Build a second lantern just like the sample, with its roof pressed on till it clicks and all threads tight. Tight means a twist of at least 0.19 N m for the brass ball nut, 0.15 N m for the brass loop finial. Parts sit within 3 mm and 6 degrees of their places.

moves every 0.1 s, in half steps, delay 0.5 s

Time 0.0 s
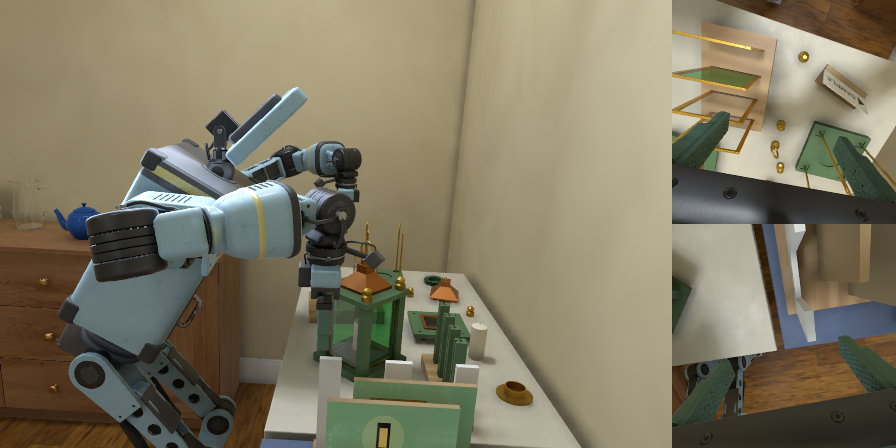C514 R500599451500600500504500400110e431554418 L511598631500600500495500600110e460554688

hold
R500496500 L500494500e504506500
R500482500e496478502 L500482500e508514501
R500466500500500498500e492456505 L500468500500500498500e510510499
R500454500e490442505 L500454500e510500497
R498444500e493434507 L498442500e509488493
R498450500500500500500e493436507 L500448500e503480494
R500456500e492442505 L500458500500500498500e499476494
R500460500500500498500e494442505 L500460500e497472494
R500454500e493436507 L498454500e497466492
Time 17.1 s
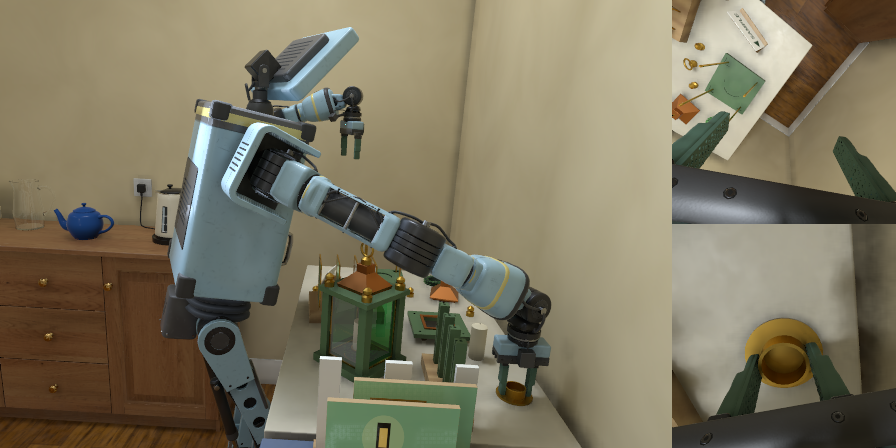C514 R610655501500600500600500497046e542568483 L515550710500600500462500592110e443522713

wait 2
R500486500
R498472500
R497446506
R488426517
R477418536
R465424555
R458434570
R455442578e501472492
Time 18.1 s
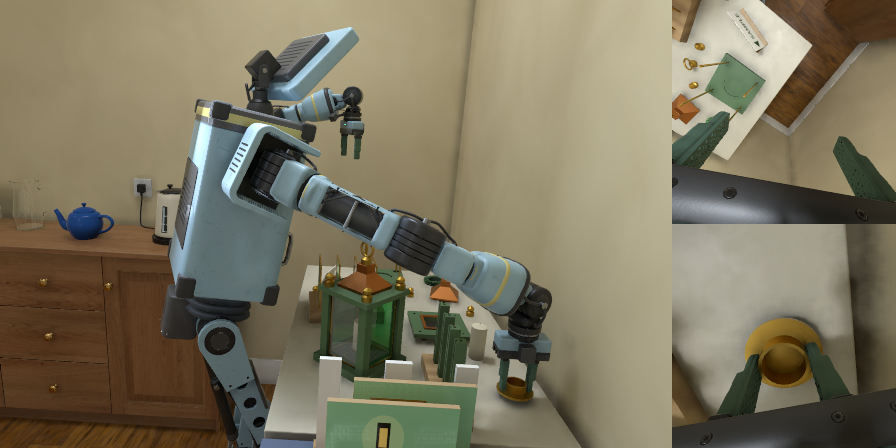C514 R610650501500600500600500497046e542565479 L515550710500600500462500592110e443522713

R453446581
R451446583
R451448583
R451448581
R453448581
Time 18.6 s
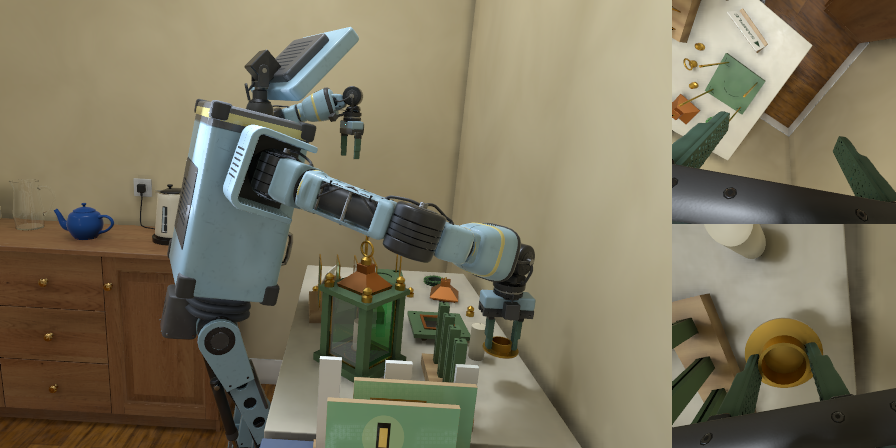C514 R600630516501600500600499497046e540556472 L515550710500600500462500592110e443522713

R453448581e519482528
R451448583e521480534
R453448581e522482540
R453448581
R453446581
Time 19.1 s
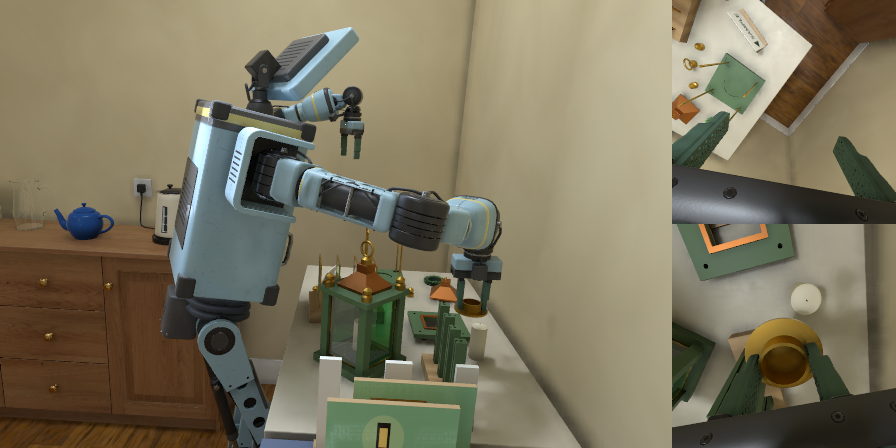C514 R587616538500600500600500497046e543552475 L515550710500600500462500592110e443522713

R451448581
R451446581
R453448579
R456452572e518474561
R463460562
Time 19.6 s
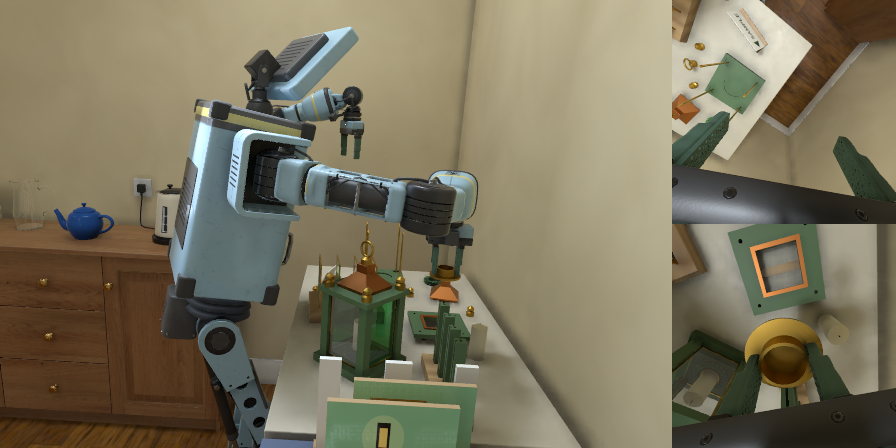C514 R575604557500600500600500497046e547549484 L515550710500600500462500592110e443522713

R472468549
R481476534
R488486519
R495494509
hold
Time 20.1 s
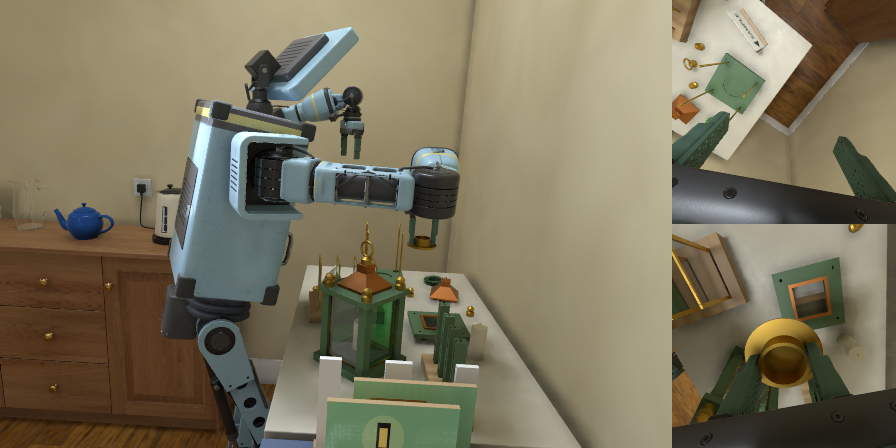C514 R562589579500600500600500497046e554542503 L515550711500600500462500592110e443522713

hold
hold
B501502502
B504506508
B509512518
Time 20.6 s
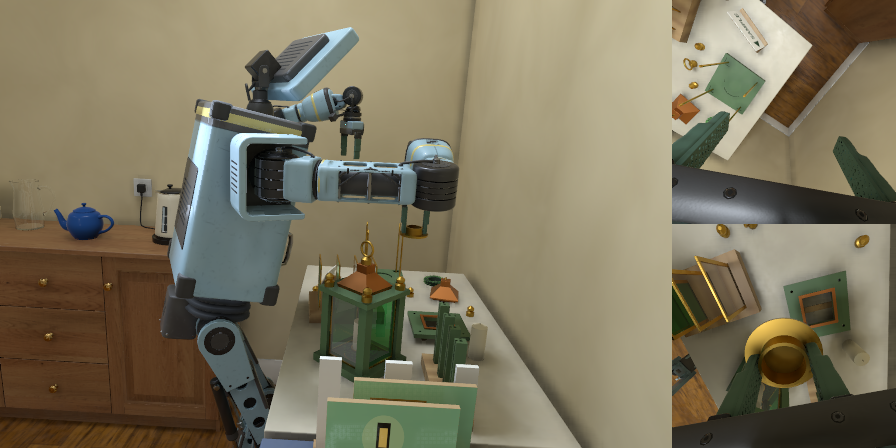C514 R559586584500600500600500497046e554541508 L515550710500600500462500592110e443522713

B513519527
B517525535
B521530541
B523533546
B524535549
B524536551
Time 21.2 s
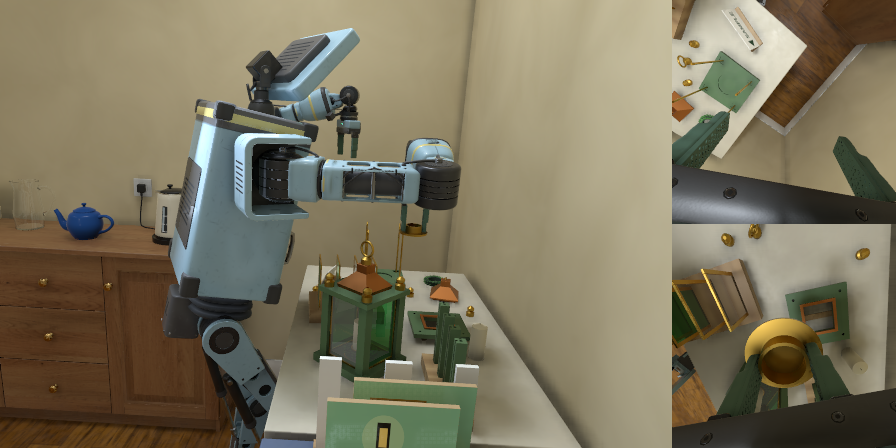C514 R560586592500600500600500501046e557541514 L511549716500600500458500591110e440522716

B524536550
B523534547
B521531543
B518526537
R500498496502500500500 B515521530
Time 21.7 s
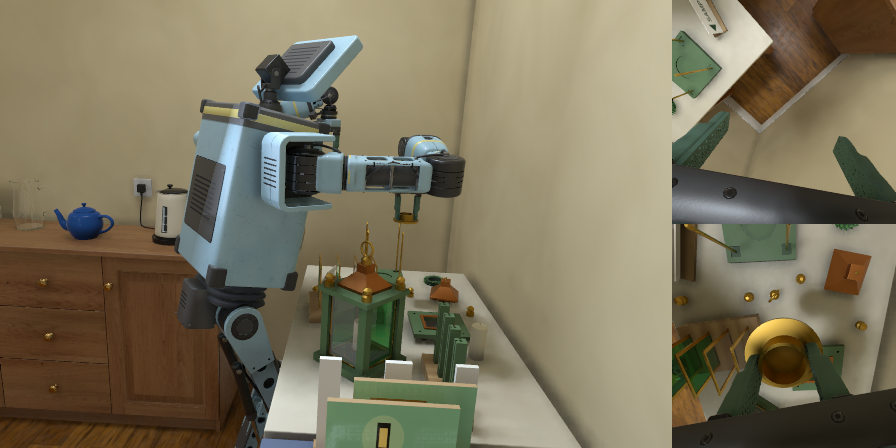C514 R558586636500600500598500519046e570541561 L487550750500600500442500582110e416522737

B511515522
B506509513
hold
hold
hold
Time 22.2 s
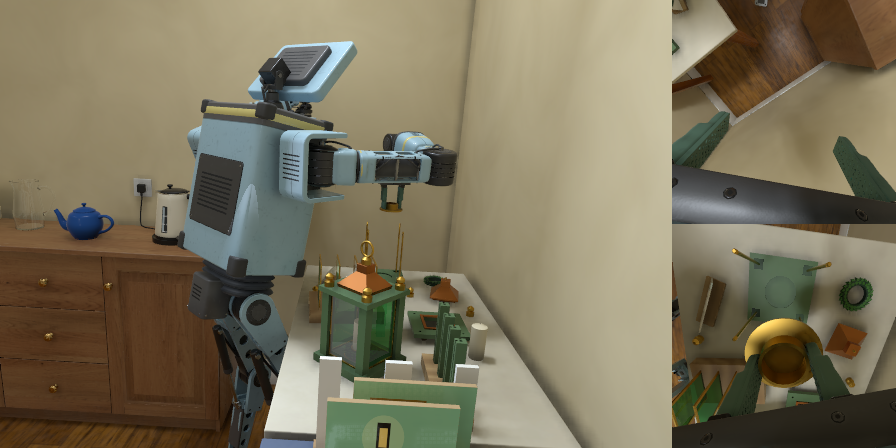C514 R550586672500600500594500534046e574541599 L463550774500600500431500572110e395522749

hold
hold
hold
hold
hold
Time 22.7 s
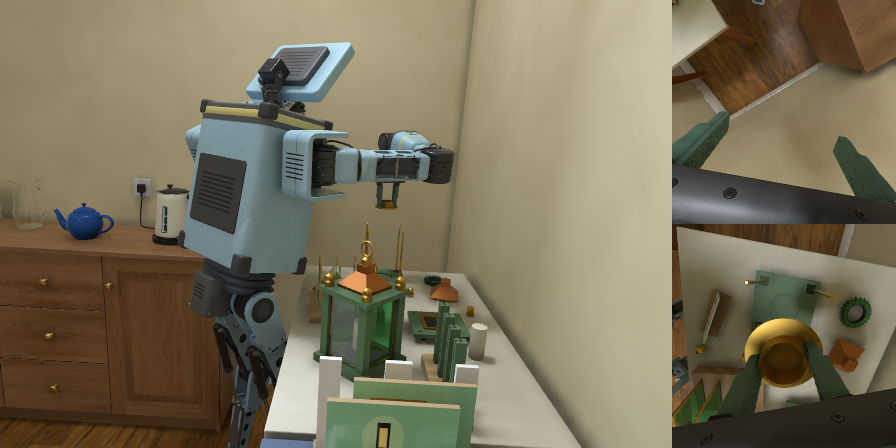C514 R549586676500600501593500536046e574541604 L459549776500600500429500570110e392522751

R500498500500510500500
R500500500500522500500
R498508500500540500500
R498520498500552500500
R500540498500544500500
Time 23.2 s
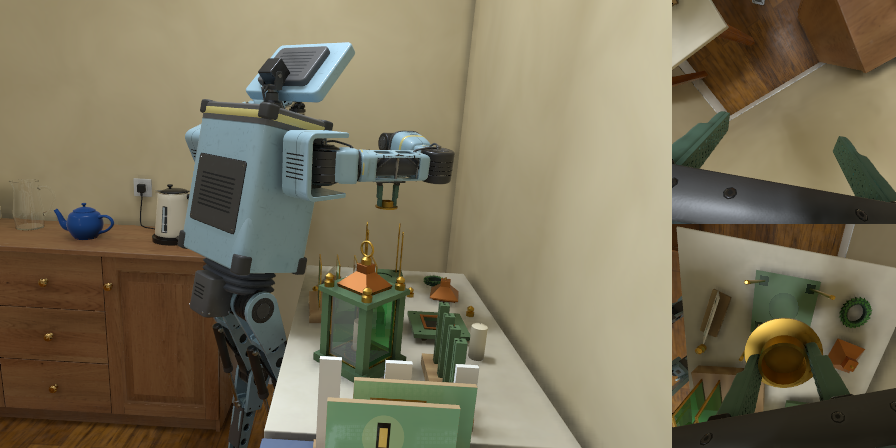C514 R549586677500600500593500536046e574541604 L459550776500600500429500570110e392522751

R500552500500526500500
R500544500500512500500
R500526500
R500512500
hold
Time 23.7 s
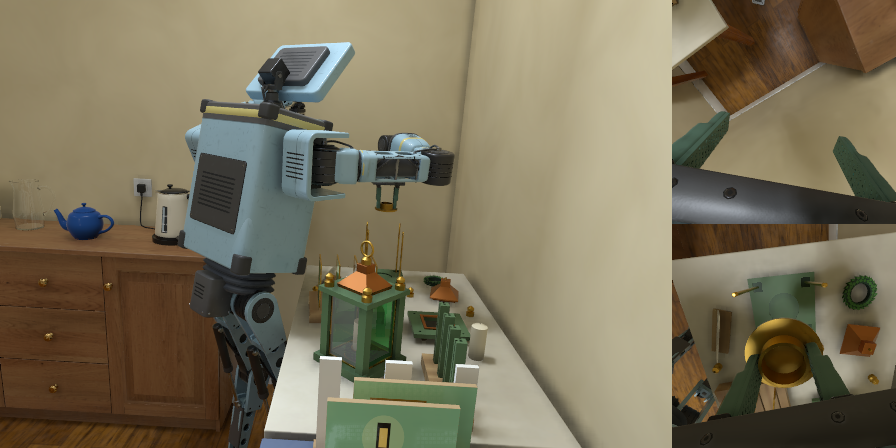C514 R549591677500600500600500503046e574544604 L459550776500600500429500570110e392522751

hold
hold
R498510500
R498524500
R498540500e498514500
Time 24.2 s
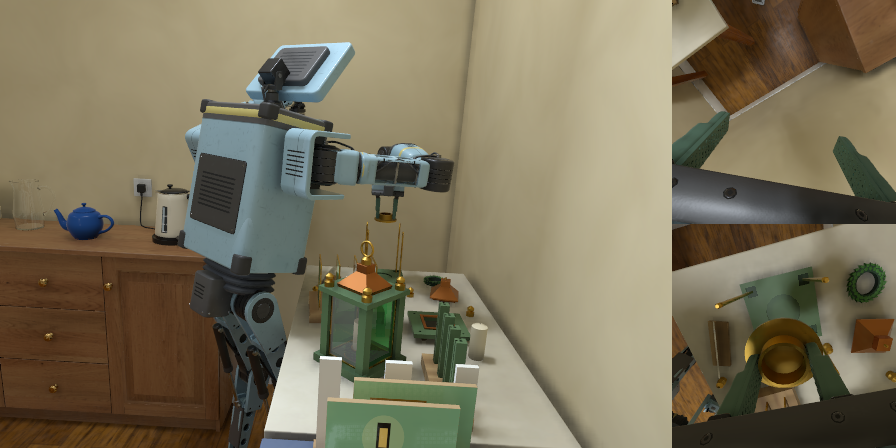C514 R549598677500600500600500497046e574547604 L459550776500600500429500570110e392522751

R500552502e498518500
R500570502e496530500
R500586500e496542500
R500590498e494544501
R500590498e492544501
R500588500e488542503
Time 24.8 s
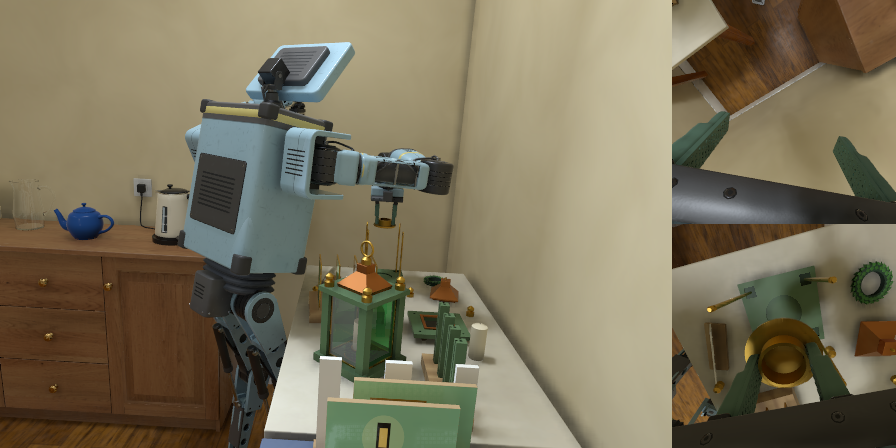C514 R549606677500600500600500497046e573550604 L459550776500600500429500570110e392522751

R500590500e486542505
R500580500
R500568500
R500548500
R498528500
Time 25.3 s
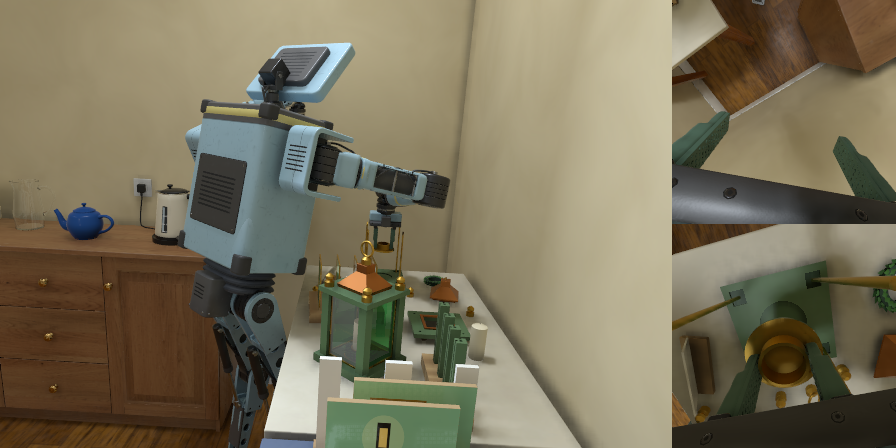C514 R549627677500600500600500497046e572560604 L459550776500600500429500570110e392522751

R500510500
hold
hold
R500500500
hold
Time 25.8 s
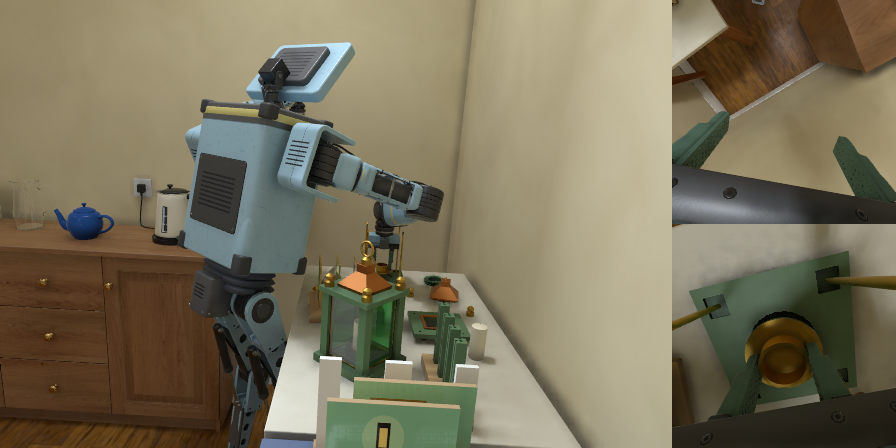C514 R549646677500600500600500497046e569569606 L459550776500600500429500570110e392522751

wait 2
R500502500
R500506500
R500508500
R500510500
R498510500
R498512500
R500510500
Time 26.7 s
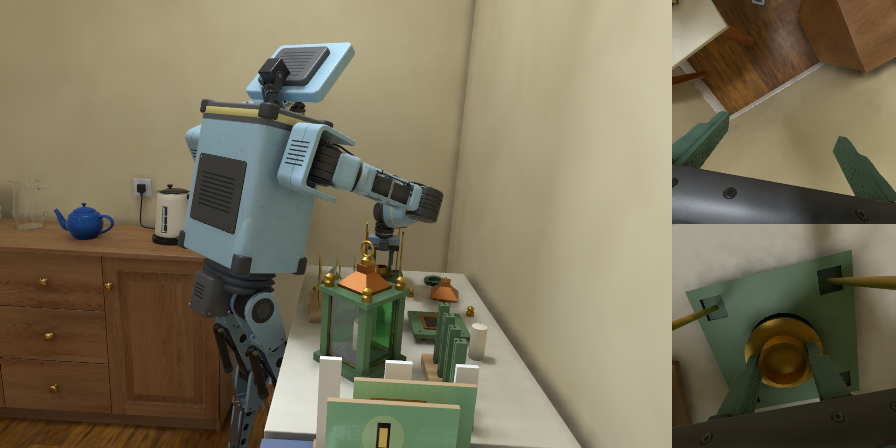C514 R549647677500600500600500497046e568571606 L459550776500600500429500570110e392522751

R500510500
R500508500
R500508500
hold
R500500500
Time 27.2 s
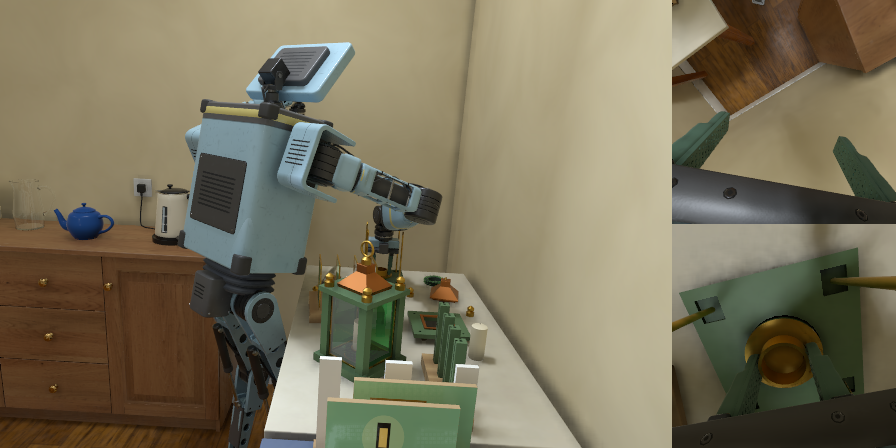C514 R549650677500600500600500497046e568572606 L459550776500600500429500570110e392522751

hold
hold
hold
hold
hold
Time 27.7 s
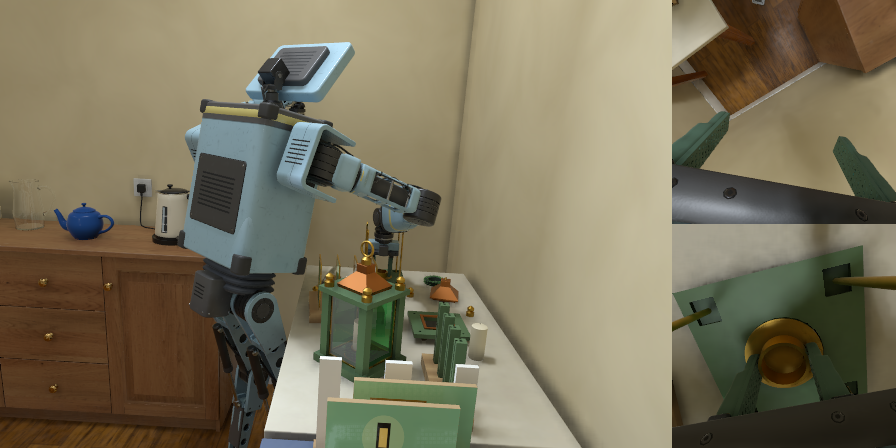C514 R549651677500600500600500497046e567573606 L459550776500600500429500570110e392522751

R500500500500500500517
hold
hold
hold
hold
hold
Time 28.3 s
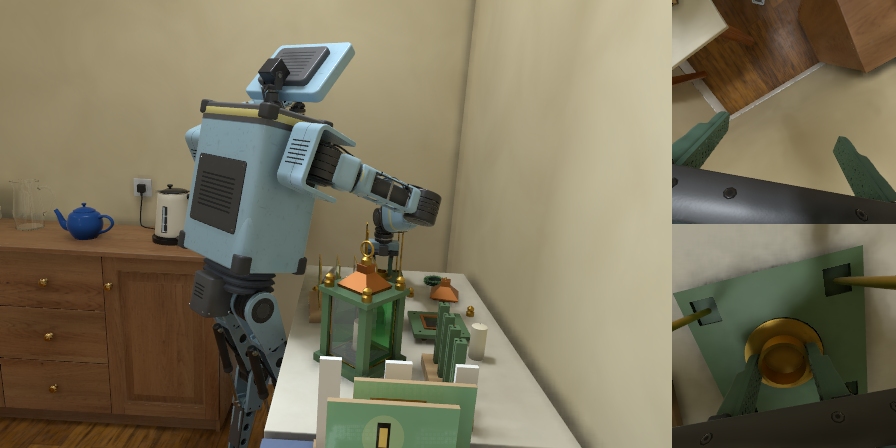C514 R549651677500600500600500497046e567573606 L459550776500600500429500570110e392522751

R500486500
R500468500
R502440502
R500418500
R500398500
R500392500e518446494
R504396500e514446497
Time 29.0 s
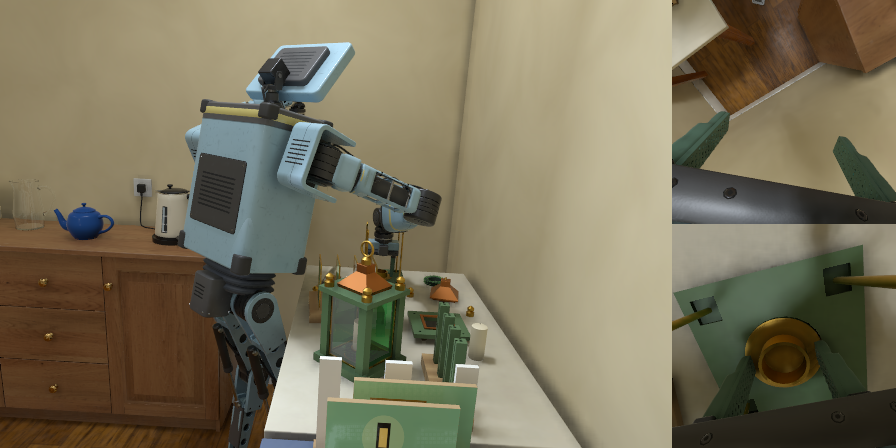C514 R549650677500600500600500497063e567572606 L459550776500600500429500570110e392522751

R510410501500498500500e510454497
R536446503498490500500e507470493
R565484504498480500539e505486491
R585518504500474500500e503500490
R595538505500472500500
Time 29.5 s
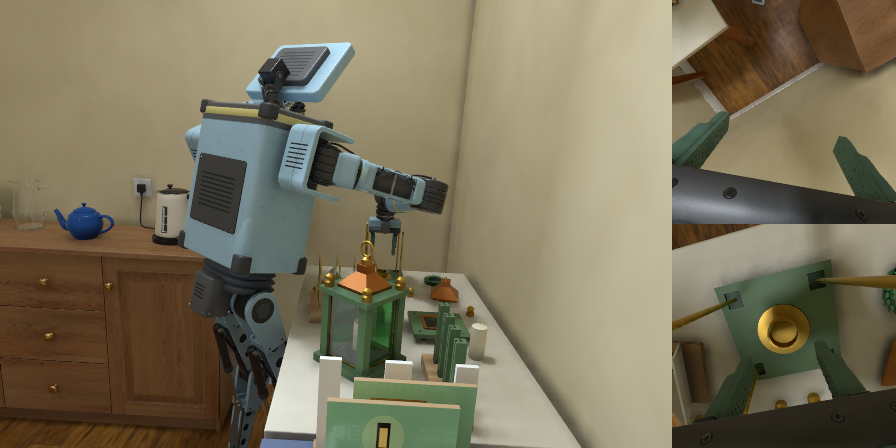C514 R549625677500600501600500497063e572559604 L459550776500600500429500570110e392522751

R599552505500472500500
R599554507500470500500
R599552507500470498500
R599554507500470498500
R589560506502474498500
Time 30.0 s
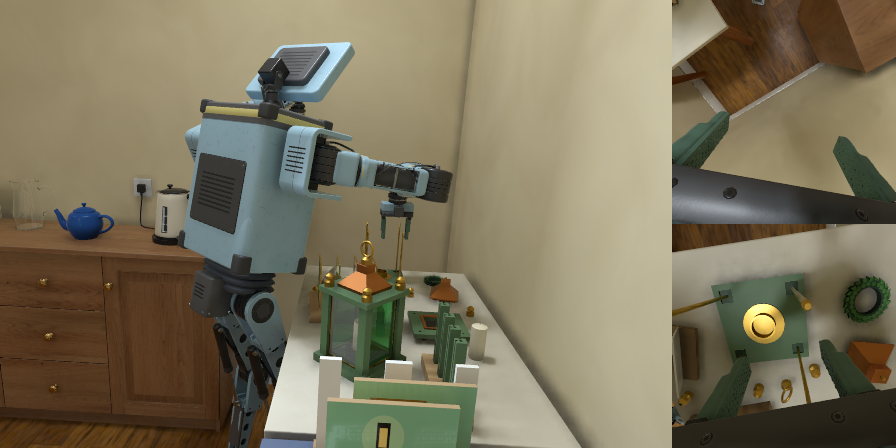C514 R561617678500600500600500510080e573555602 L459550776500600500429500570110e392522751

R575566505502478498500
R547570504500486498500
R522566502500494498500
R508550501
R502530500
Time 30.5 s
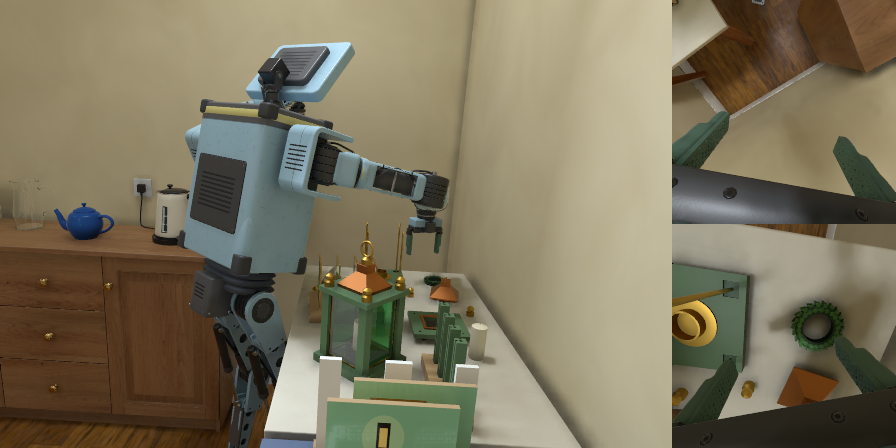C514 R590632680500600500592500539102e570562608 L459550776500600500429500570110e392522751

R500514500
hold
R500502502500498500500
hold
R498500500
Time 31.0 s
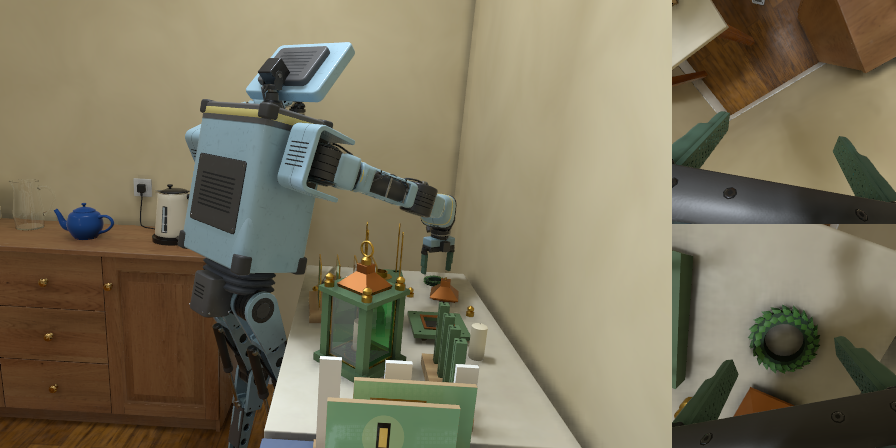C514 R599647680500600500588500547102e565569615 L459550776500600500429500570110e392522751

hold
hold
R502508500
R502518502
R500530502
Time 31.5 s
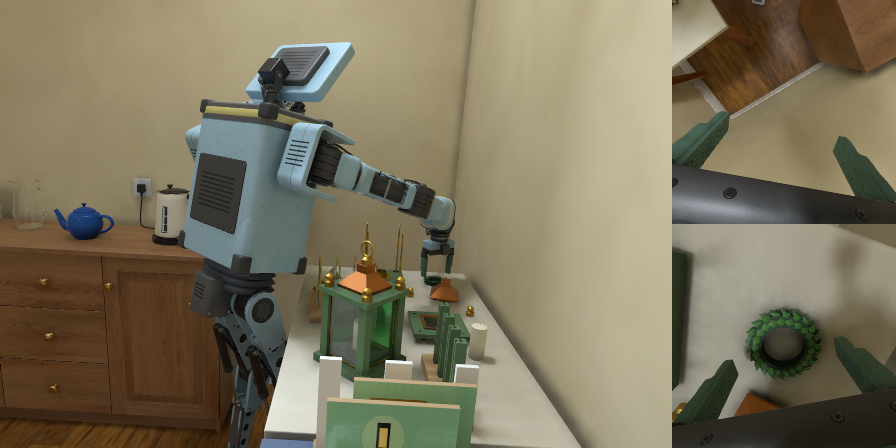C514 R599649681500600500588500547102e564570616 L459550776500600500429500570110e392522751

R498534502
R498528500
R500518500502500500500
R502508500
hold
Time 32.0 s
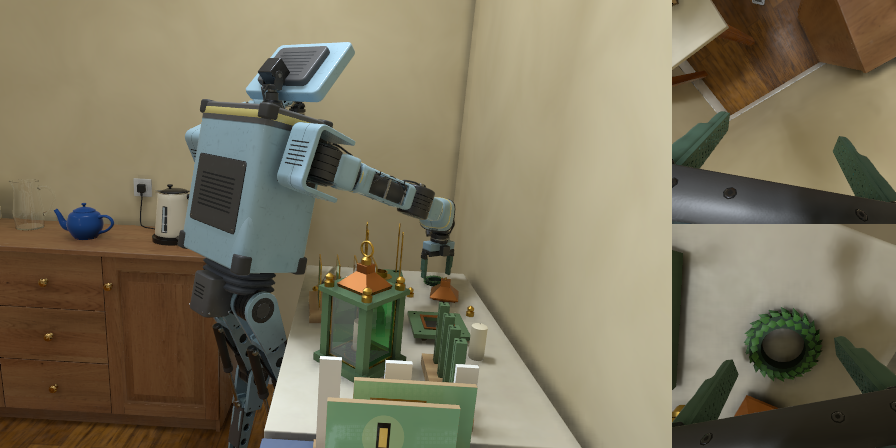C514 R599651681500600500588500547102e563572618 L459550776500600500429500570110e392522751

hold
R500500500500500500460
R500500500500500500460
R500500500500500500460
R500500500500500500460
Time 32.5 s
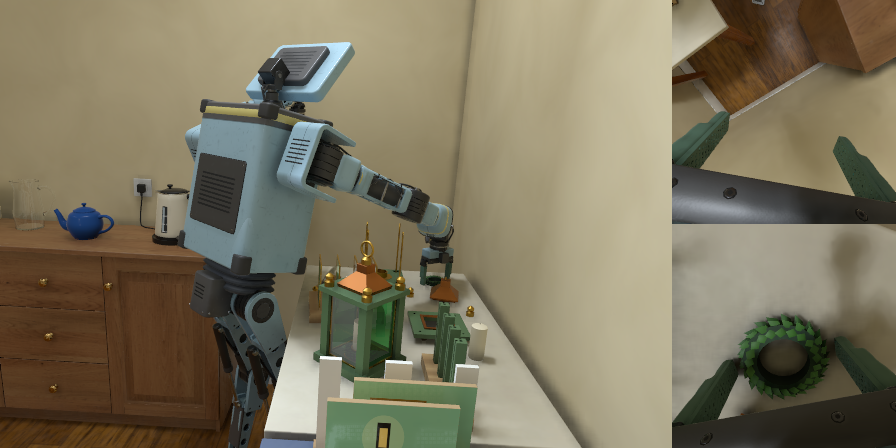C514 R599657681500600501588499547102e561574619 L459550776500600500429500570110e392522751

R500500500500500500460
R500500500500500500490
R500500500500500500490
R500500500500500500490
hold
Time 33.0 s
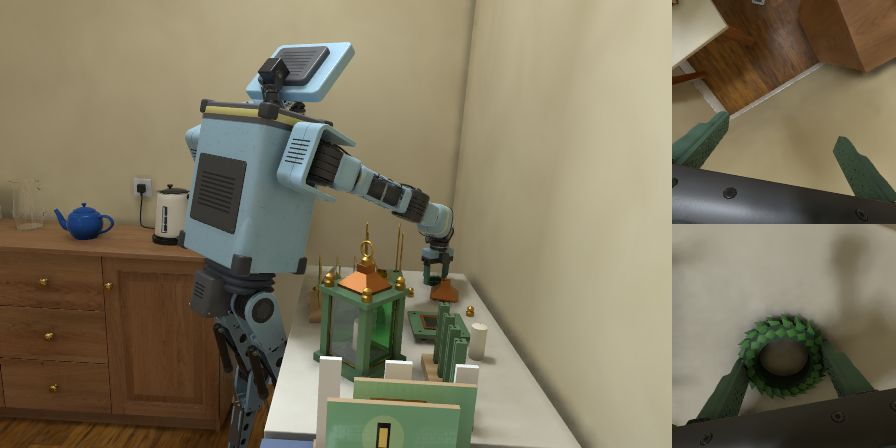C514 R599657681500600501588499547070e561574619 L459550776500600500429500570110e392522751

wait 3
R500488500
R500472500e519478484
R500444500
R498422500
R492404499500496500500
R484400497500490500500
R476398498500484500500
R466400499498480502500e522448472
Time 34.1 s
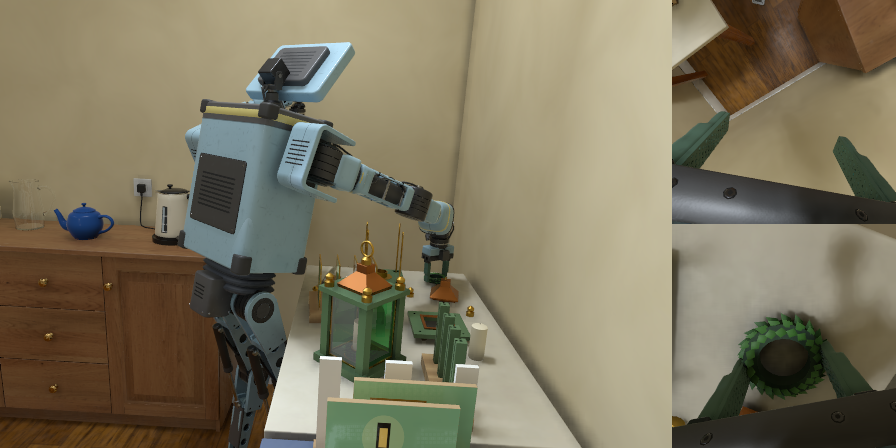C514 R599651681501600501588499547069e564570616 L459550776500600500429500570110e392522751

R452404498498472502500e518448474
R442410497498464502500e514456477
R429416496500458500500e510462479
R421428495498454500500e507468485
R415434496498450502500e503470492
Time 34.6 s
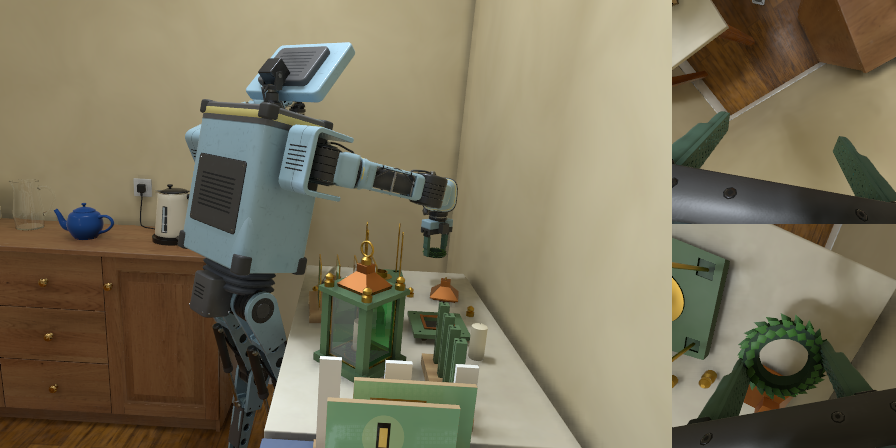C514 R595627680501600501584498555069e571560608 L459550776500600500429500570110e392522751

R411440496498448502500e502472498
R411440496500448502500
R411442496498448502500
R417454495498450502500
R427474497500456500500
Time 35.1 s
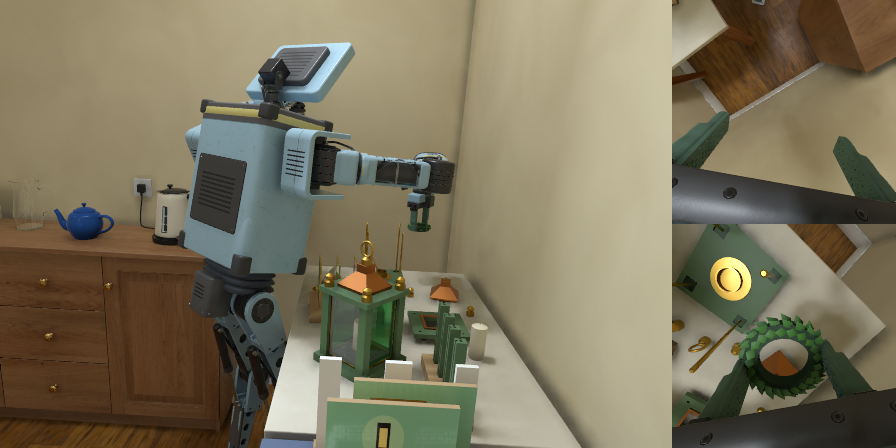C514 R575603679501600501554499584069e575547601 L459550776500600500429500570110e392522751

R450510499500470500500
R472536501500482502500
R488540499
R498526500500498500500
R500514500
